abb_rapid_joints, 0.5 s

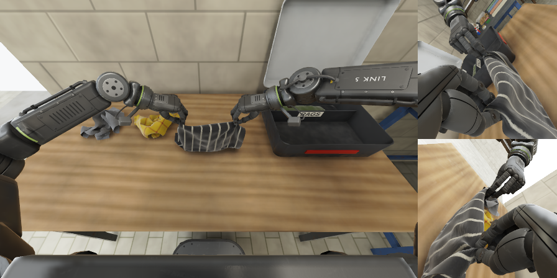R joints 122 49 -133 111 -26 26 105, 484 -99 188, 17 24 -96, 7 96 25, 0, tips 14 38 102, 19 48 105, 5 45 104, -9 36 47, -18 35 43. L joints 69 54 -66 111 104 -53 -40, 484 96 188, 17 -23 -96, -8 96 -25, 0, tips 15 -37 103, 21 -48 106, 5 -44 104, -9 -36 47, -18 -35 43. Torso joints 707. Base. Head 0 52. Camera 129 0 550, 61 0 -79, 0 -100 0
T_ROB_R: MoveAbsJ [121.7,49.3,-133.0,111.0,-25.9,26.0,105.4], vmax, fine, tool0;
T_ROB_R: g_MoveTo 0.0;
T_ROB_R: Set_thumb [14.5,38.1,102.3];
T_ROB_R: Set_index [19.5,47.5,105.2];
T_ROB_R: Set_middle [4.6,45.1,103.6];
T_ROB_R: Set_ring [-8.9,35.8,46.7];
T_ROB_R: Set_little [-18.3,34.8,42.7];
T_ROB_L: MoveAbsJ [69.1,54.4,-65.8,110.8,104.4,-53.3,-40.0], vmax, fine, tool0;
T_ROB_L: g_MoveTo 0.0;
T_ROB_L: Set_thumb [14.7,-36.6,102.8];
T_ROB_L: Set_index [20.6,-47.7,105.8];
T_ROB_L: Set_middle [4.6,-44.2,103.8];
T_ROB_L: Set_ring [-8.5,-35.9,46.8];
T_ROB_L: Set_little [-18.1,-34.8,43.1];
Set_torso [706.6];
Set_base [0.0,0.0,0.0];
Set_head [0.0,52.0];

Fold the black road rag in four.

T_ROB_R: MoveAbsJ [125.2,49.1,-140.5,119.9,-31.4,17.4,107.6], vmax, fine, tool0;
T_ROB_R: Set_thumb [14.6,52.3,95.5];
T_ROB_R: Set_index [17.8,37.8,101.4];
T_ROB_R: Set_middle [4.3,39.0,100.0];
T_ROB_R: Set_ring [-8.6,35.7,46.7];
T_ROB_R: Set_little [-17.7,34.0,43.4];
T_ROB_L: MoveAbsJ [67.5,58.6,-70.1,119.7,97.3,-48.6,-36.0], vmax, fine, tool0;
T_ROB_L: g_MoveTo 0.2;
T_ROB_L: Set_thumb [14.7,-51.8,95.8];
T_ROB_L: Set_index [17.5,-36.1,101.4];
T_ROB_L: Set_middle [4.9,-38.6,100.8];
T_ROB_L: Set_ring [-8.8,-35.8,46.7];
T_ROB_L: Set_little [-17.7,-34.7,43.2];
